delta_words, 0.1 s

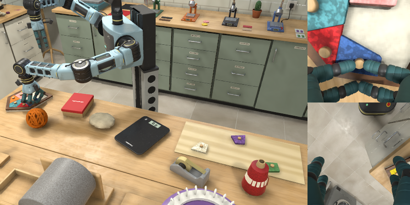R -675 634 1513, 0 100 0, 45 0 -90, 112, tips 19 -66 131, 19 66 131, -19 66 131, -19 -66 131. L -635 839 1165, 5 100 -2, 38 0 92, 9, tips 19 13 108, 19 -12 108, -19 -7 108, -19 6 108. Base. Camera 851, 0 58 81, 100 0 0

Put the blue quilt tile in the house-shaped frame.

R right 0 tipaway 0i500500500 L up 1 open 2t500502500i500498500m500498500r500502500 B500500500
